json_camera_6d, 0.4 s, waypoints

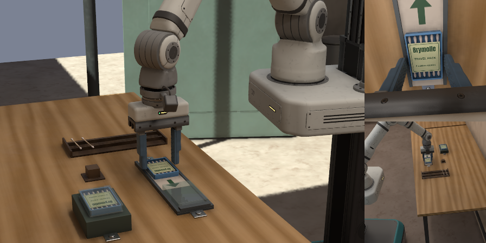R -46 77 1210, 0 95 33, -93 13 -35, 57. Camera 487, 0 -95 -32
{"arm": {"position": [-0.046, 0.077, 1.210], "rotation": [0.375, 0.300, -0.877, -0.927, 0.126, -0.353], "gripper": 0.057}}

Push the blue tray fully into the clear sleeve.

{"arm": {"position": [-0.054, 0.073, 1.231], "rotation": [0.367, 0.300, -0.881, -0.930, 0.123, -0.345], "gripper": 0.057}}
